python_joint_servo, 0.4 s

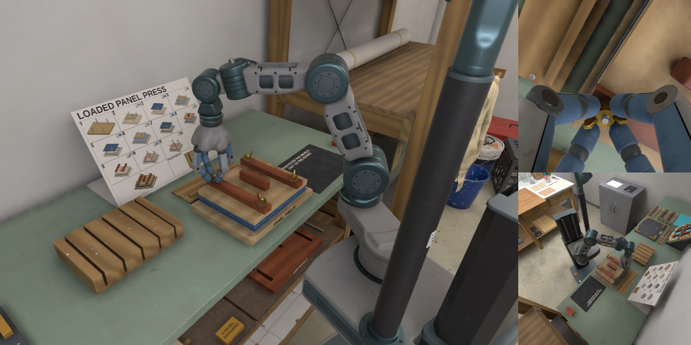R joints 20 -64 21 85 -1 75 -139, 510 232 107, 0 0 -100, -100 -6 0, 20, tips 0 -19 157, 20 0 158, 0 20 157, -20 0 158. Torso joints 546. Base. Camera -270 623 666, 69 -49 -54, -56 -82 2
arm.servo_j([0.347, -1.119, 0.361, 1.480, -0.009, 1.302, -2.421])
arm.gripper.move(0.020)
arm.move_thumb(0.000, -0.019, 0.157)
arm.move_index(0.020, 0.000, 0.158)
arm.move_middle(0.000, 0.020, 0.157)
arm.move_ring(-0.020, 0.000, 0.158)
torso.move(0.546)
base.move(0.000, 0.000, 0.000)

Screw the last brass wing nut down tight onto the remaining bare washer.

arm.servo_j([0.316, -1.084, 0.343, 1.504, -0.006, 1.293, -1.535])
arm.gripper.move(0.000)
arm.move_thumb(0.000, -0.016, 0.158)
arm.move_index(0.018, 0.000, 0.157)
arm.move_middle(0.000, 0.017, 0.158)
arm.move_ring(-0.017, 0.000, 0.157)
